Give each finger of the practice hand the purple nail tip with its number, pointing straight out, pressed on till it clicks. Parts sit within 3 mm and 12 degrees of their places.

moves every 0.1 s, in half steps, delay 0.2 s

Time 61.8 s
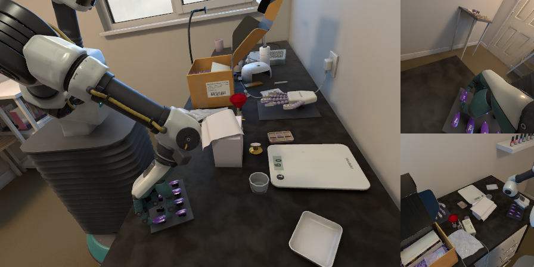C533 R460604331506597476404499471018t514525624i515570625m507544565r490542558l478541553e427504344

Rt500497500i500502500m500500501r500499501l500500501
Rm500499505r500500502l500498503
Rt501498500i500501500m500500506r500500502l501498503
Rm500500506r500497504l501498503
Rm500500504r500497504l501499503
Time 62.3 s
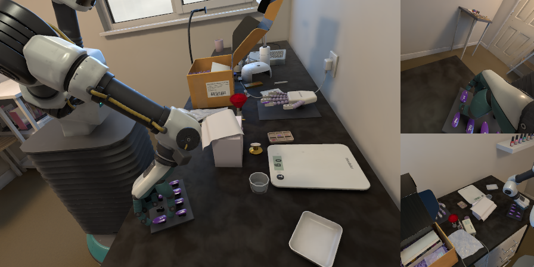C533 R460604331506597476404499471023t514521624i515573625m507543568r490542559l478540554e427504344

R498494502m500500503r500498504l500500502
R498492502
R498486502l500500501
R498476502r500501501l500500501
R498464502r500501501l500500501
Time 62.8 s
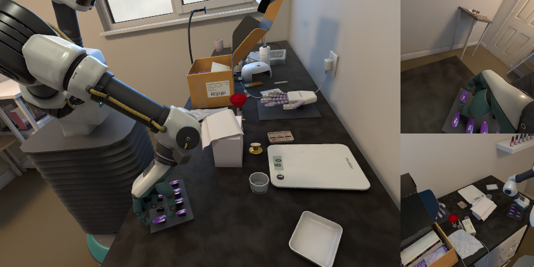C533 R460603331506597476404499471024t515520624i515574625m507544574r490539564l479539558e427504344

R498456502r500501501l500501501
R498458502
R498468502r500500501
R498478502
hold
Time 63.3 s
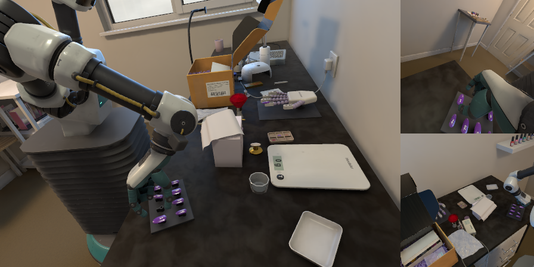C533 R460595331506597476404499471024t515520624i515574625m507544574r490540566l478539559e422500344

hold
hold
Rt500499500i500502500
Rt500492501i500509501
Rt500481501i500520501
Rt500473499i500525499
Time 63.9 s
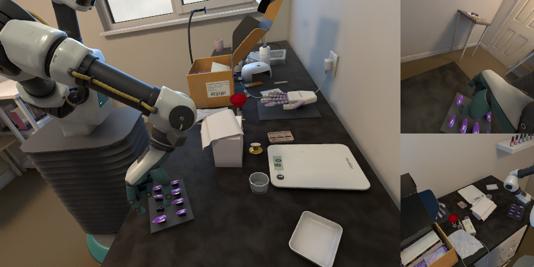C533 R460594331506597476404499471028t515518625i515577626m507544574r490540566l478539559e422499344

Rt500476498i500522497
hold
hold
hold
hold
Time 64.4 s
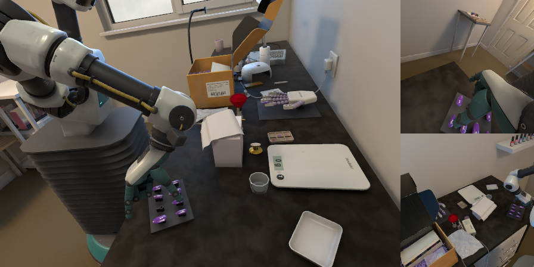C533 R460594331506597476404499471071t515489623i515605624m507544574r490540566l478539559e422499344

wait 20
R496494496505530491500t500515501i500484500
R493492495508560483500i500482498
R495492494512572481500t500513499i500485495
R496494500512566485500t500509493i501486483
R498496502513564489500t501511486i502488486
R498496504513566491500t501510484i502490490
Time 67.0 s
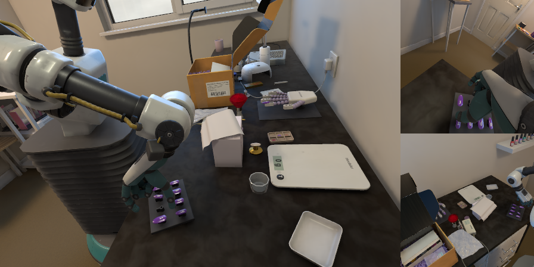C533 R460593330507598479401509509046t515504624i515586620m507544574r490540566l478539559e417504338

R500496504519582488500t501511488i501491497
R501498506527596485500t501512494i501488499
R504508502529600487500t501510498i501490500
R508518499527588491500t501510499i501495500
R510522497522570496500i500498500
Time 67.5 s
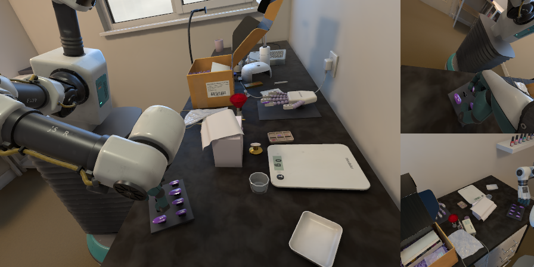C533 R460594332507600494439509579017t517523606i517565607m507544574r490540566l478539559e402519325

R508520497516550498500t500505500
R504512500508528499500t499494500i500497499r500500499
R500502502502510500500t500498500i500499500r499500500
Ri500499500
Rt501505499i501498499m500500498r500500498l501500498
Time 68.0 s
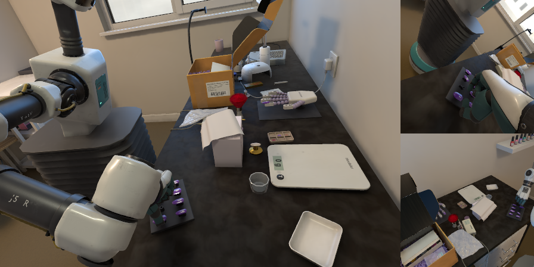C533 R462599331508600503473499596012t517527606i518563607m507544574r490540566l478539559e396530320

Rt500502500i500500501m500500501r501500500l501500500
Rt500502499i500498499m499500500r500500499
Rt500501501i499502501m500500502r500500501l500500501
hold
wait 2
R496512502
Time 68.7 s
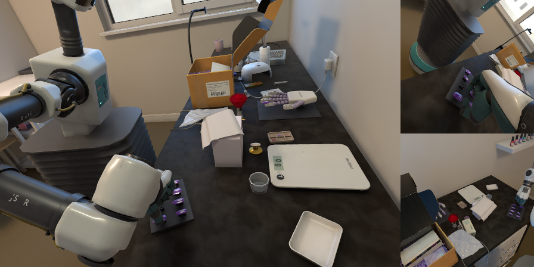C533 R462598331508600503473500596008t517530607i518563608m507544575r490540566l479539559e395530320

R496526502498500498500
R496534502
R496528502498500498500
R496520502
R496512502
hold
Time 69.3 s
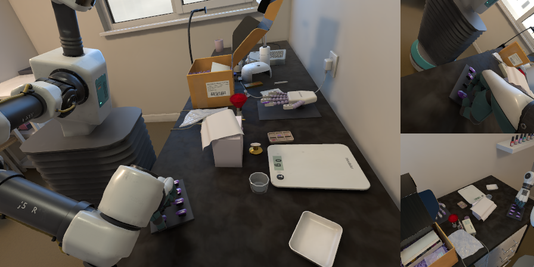C533 R462605331509600501473501596008t517530607i518564608m507544575r490540566l479539559e396531320

hold
R498496502
hold
hold
hold
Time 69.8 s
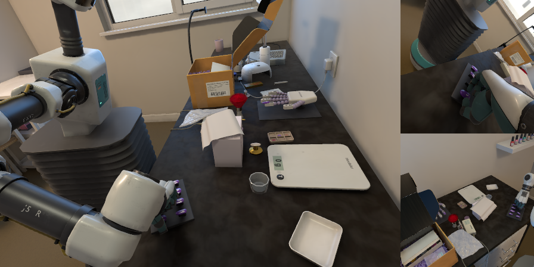C533 R462607331509600501473501596008t517530607i518564608m507544575r490540566l479539559e397531320

Rt500505500i501495500
R496496500
Ri501495500
Rt500499499i500499499
Rt500501498i500496498m500500498r500500499l500500499
Rt501503497i501496497m500500497r500500497l500500497
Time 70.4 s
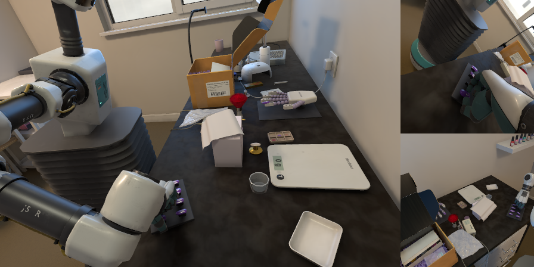C533 R462607331509600501473501596004t517533607i518561609m507544575r490540566l479539559e397532320

Ri501495498m500500497
Rm500500497r500500497
Rm500500497r500500497l501501498
Rm500500497l501501498
Rm500500497r500500497l501501498
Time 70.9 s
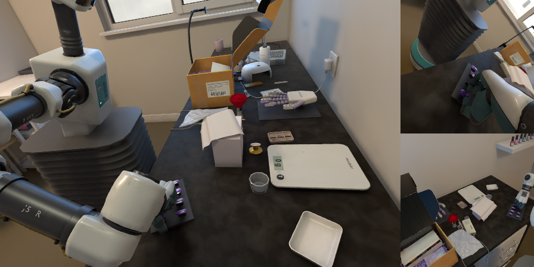C533 R462607331509600501473501596005t518533606i518560608m507544571r490540562l478539556e397532320

Rm500500497l500500498
hold
Rt501504498i501494497m500500497r500501498l500501498
Rt501506497i501492496
R496494502m500501498
Rt500507497m500501498r499501499l500501499
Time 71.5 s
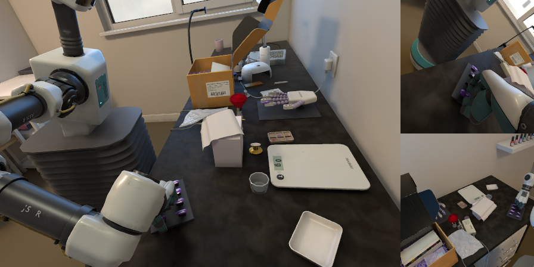C533 R462607331509600501473501596005t518533606i518560608m507544566r490540559l479540553e397532320

R496492502
Rr500501499
R498494502
Rt501507497r500501499l500500499
hold
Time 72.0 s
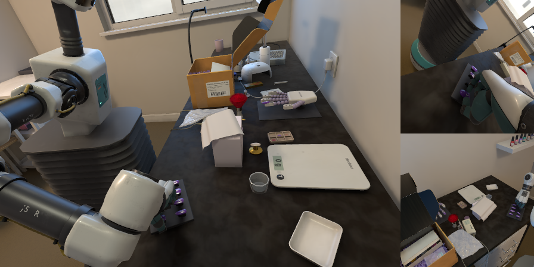C533 R462606331509600501473501596005t517533606i518560608m507545563r490541557l478542552e396532320

hold
R496492502
R496486502
R498476502
R498470502
